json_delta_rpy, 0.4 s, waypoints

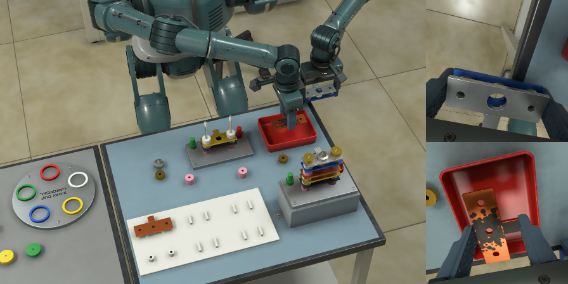R 431 180 69, 1 5 -100, -100 0 -1, 49. L 333 310 25, 0 0 -100, 1 -100 0, 93. Base. Camera 1688 -330 1454, -66 16 -74, 27 96 -3

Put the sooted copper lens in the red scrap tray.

{"right": {"position": {"x": 0.6, "y": -0.2, "z": -38.5}, "grip": 0.36}, "left": {"position": {"x": -0.1, "y": 0.0, "z": 0.6}, "grip": 0.76}}
